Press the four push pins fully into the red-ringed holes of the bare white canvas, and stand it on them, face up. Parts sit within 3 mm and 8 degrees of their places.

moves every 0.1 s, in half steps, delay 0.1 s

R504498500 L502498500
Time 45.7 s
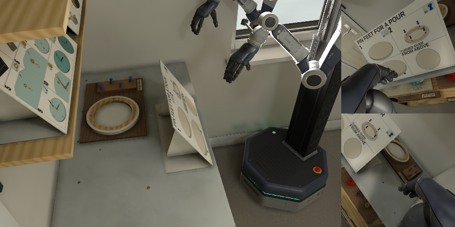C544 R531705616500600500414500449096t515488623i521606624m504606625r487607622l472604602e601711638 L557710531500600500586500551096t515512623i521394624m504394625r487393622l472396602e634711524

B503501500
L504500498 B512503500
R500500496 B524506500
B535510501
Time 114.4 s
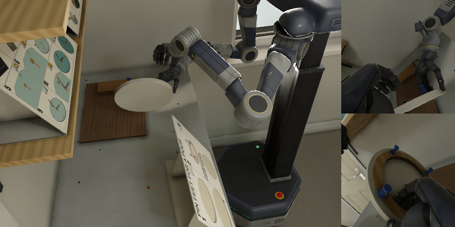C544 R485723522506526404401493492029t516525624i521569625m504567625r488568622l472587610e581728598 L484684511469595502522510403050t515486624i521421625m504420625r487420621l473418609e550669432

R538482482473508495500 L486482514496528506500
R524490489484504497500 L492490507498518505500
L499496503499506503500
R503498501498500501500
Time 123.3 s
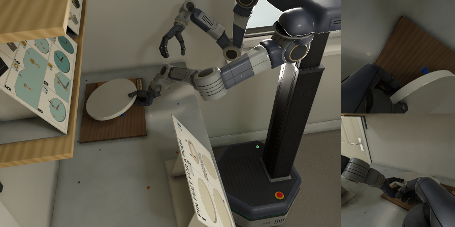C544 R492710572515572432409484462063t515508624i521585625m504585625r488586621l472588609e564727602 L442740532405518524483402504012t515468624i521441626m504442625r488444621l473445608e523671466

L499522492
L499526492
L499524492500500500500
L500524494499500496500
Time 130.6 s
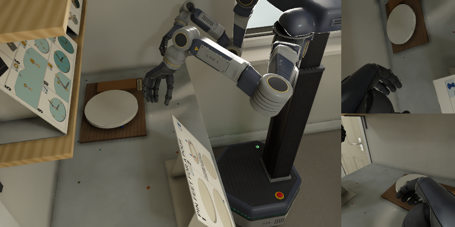C544 R492710572515572432409484462063t515508624i521585625m504585625r488586621l472588609e565727603 L481683460490583446570467436045t515483625i521423626m504423625r488422622l472421609e561650424

L515504448515468499500
L515506448516468498500e528508490
L515508448516466498500
L517510447515466499500
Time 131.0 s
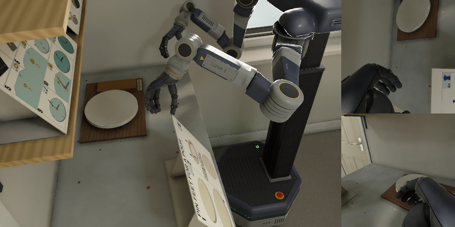C544 R492710572515572432409484462063t515508624i521585625m504585625r488586621l472588609e565727603 L484684449503590456584474452045t515483625i521423626m504423625r488422622l472421609e568652421

L517512447517468500500
L517512445517468500500
L517514445516468498500
L517512447515468499500e526512495
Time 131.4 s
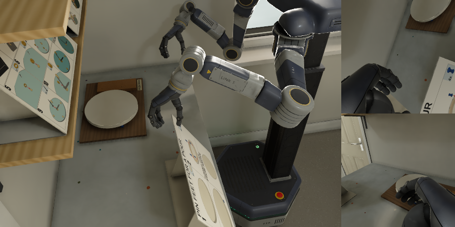C544 R492710572515572432409484462063t515508624i521585625m504585625r488586621l472588609e564728603 L488687437512595470594479472045t515483625i521423626m504423625r488422622l472421609e575657419

L517512447515466499500e524508496
L517512447516466498500e520510497
L517514447516468498500e518510498
L517514447515468499500
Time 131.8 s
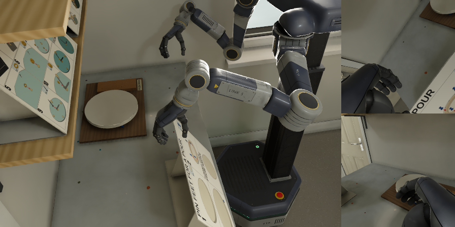C544 R492710572515572432409484462063t515508624i521585625m504585625r488586621l472588609e565727603 L492690426519597486598480494045t515483625i521423626m504423625r488422622l472421609e580659418

L518512449515468499500
L516510456513474500500
L510506475506484500500
hold
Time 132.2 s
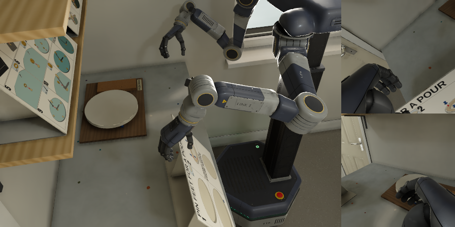C544 R492710571515572433409484462063t515508624i521585625m504585625r488586621l472588609e565727603 L496693415521598502597479514045t515483625i521423626m504423625r488422622l472421609e584662418

hold
L501496504
hold
L503498501
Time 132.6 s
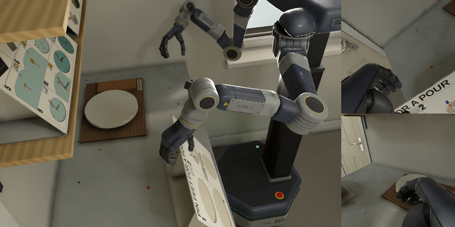C544 R492710572515572432409484462063t515508624i521585625m504585625r488586621l472588609e565727603 L496694414521598503596479517045t515483625i521423626m504423625r488422622l472421609e584662418

L505508502501500502500t500494500i500505500m500505500r500506499l500505500
L509524501
L511532500t500494500i500505500m500505500r500505500l500505500
L511534502t500495500i500506500m500505500r500504500l500505500
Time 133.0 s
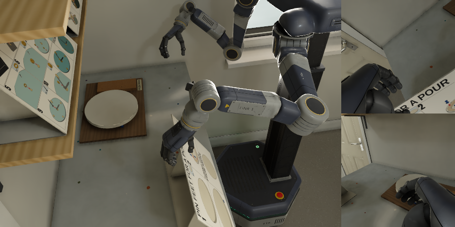C544 R492710572515572433409484462063t515508624i521585625m504585625r488586621l472588609e565727603 L497696414520598504596479517037t515479625i521427626m504427625r488427621l472424609e586664418

L511534502t500496500i500506500m500505500r500504500l500505500e513516502
L510532503t500496500i500506500m500505500r500505500l500505500e511514502
L508528504t500495500i500506500m500505500r500505500l500505500e510516503
L508528504t500495500i500506500m500505500r500505500l500505500e508518504
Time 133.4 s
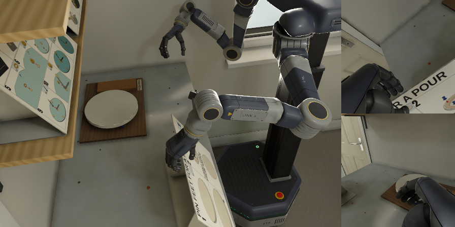C544 R492710571515572433409484462063t515508624i521585625m504585625r488586621l472588609e565727603 L499704414520598504596479517026t515474625i521434626m504433625r488432621l472430609e589668419

L507522502t500495500i500506500m500505500r500505500l500505500e505512502
L505508502t500495500i500506500m500505500r500505500l500505500
Lt500495500i500506500m500505500r500505500l500505500
Lt500495500i500506500m500505500r500505500l500505500
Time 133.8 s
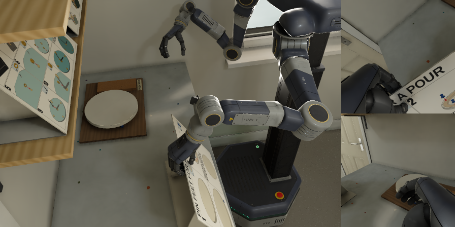C544 R492710571515572433409484462063t515508624i521585625m504585625r488586621l472588609e565727603 L500709414520598504596479517013t515468625i521441626m504439625r488438622l472437609e590671420

Lt500495500i500507500m500505500r500505500l500505500
Lt499495500m500505500r500505500l501505500
Lt499494500i500502499m500505500r500505500l501506500
Lt500491497i500507498m500501499r500508500l500506500
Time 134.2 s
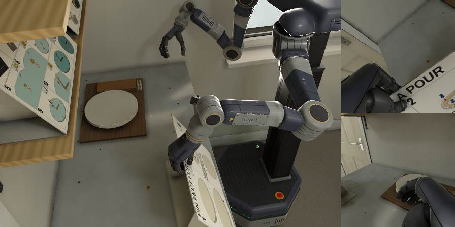C544 R492710572515572433409484462063t515508624i521585625m504585625r488586621l472588609e565727603 L500709414520598504596479517002t515463625i521447626m504445625r488444622l472443609e590671420

Lt503475489i499515494m500504497r500507500l501502499
Lt505461479i498522490m500508495r501506497l502504499
Lt506457474i497523488m500509495r501507496
Lt506457475i497524488l501503499
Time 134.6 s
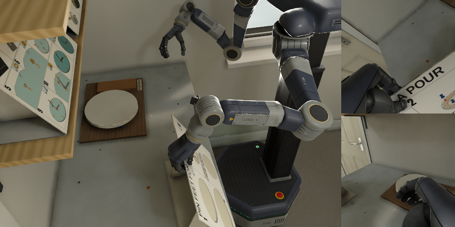C544 R492710571515572433409484462063t515508624i521585625m504585625r488586621l472588609e565727603 L500709414521598504596479516000t515462625i522449626m504448624r487449623l472445610e590671420

Lr501506497l501504499
L501498502r502507497
Lt507458475
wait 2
L499498503
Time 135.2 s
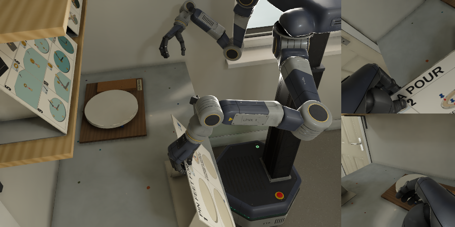C544 R492710571515572433409484462063t515508624i521585625m504585625r488586621l472588609e565727603 L500709414521598504596478516000t515462625i521450626m503449624r488449622l471446610e590671419

hold
hold
hold
L496498531499502504500
L492500562499504504500
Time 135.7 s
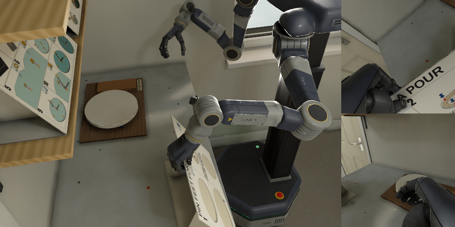C544 R492710571515572433409484462063t515508624i521585625m504585625r488586621l472588609e565727603 L500709414522598504596478516000t515462625i521450626m503449624r488449622l471446610e589670419

L490502586498506505500
L489502595497506503500e482504502
L487502600e477502502
L487502600m502507497l502504498e470506504
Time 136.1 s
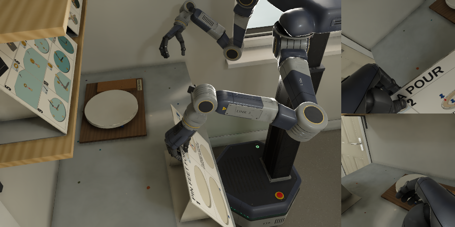C544 R492710572515572433409484462063t515508624i521585625m504585625r488586621l472588609e565727603 L497709430521598502597479512000t515462625i521450626m503449624r488449622l471446610e587672420

L487502600499500504500e464504506
L487502600e458498506
L487502600
L487502600
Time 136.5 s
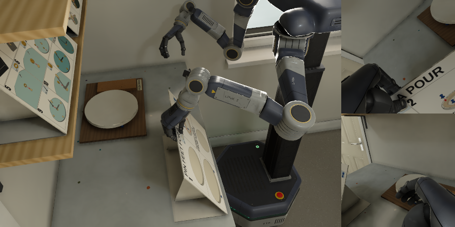C544 R492710571515572433409484462063t515508624i521585625m504585625r488586621l472588609e565727603 L493709451520598502597480511000t515462625i521450626m505449624r488449622l471446610e578671421

L487502600
L489502600e436496523
L489502600e432494528
L487502600e426494537
